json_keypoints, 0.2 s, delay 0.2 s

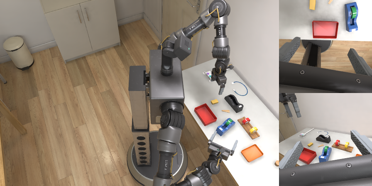R 377 -260 1107, 53 84 -7, 85 -52 10, 110. L 384 103 1115, 2 -6 -100, 25 -97 6, 110. Base. Camera -26 -902 2415, -5 59 -80, 100 2 -5
{"right": {"points": [313.0, -361.3, 1115.7, 321.8, -225.9, 1101.0, 431.7, -294.1, 1113.6]}, "left": {"points": [381.9, 110.3, 1234.9, 400.2, 40.1, 1119.3, 367.8, 165.8, 1111.0]}, "base": [0.0, 0.0, 0.000]}

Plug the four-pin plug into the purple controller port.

{"right": {"points": [313.2, -361.3, 1115.4, 321.9, -225.9, 1100.8, 431.9, -294.1, 1113.3]}, "left": {"points": [404.2, 101.8, 1224.9, 452.9, 34.3, 1116.8, 368.5, 131.1, 1096.4]}}
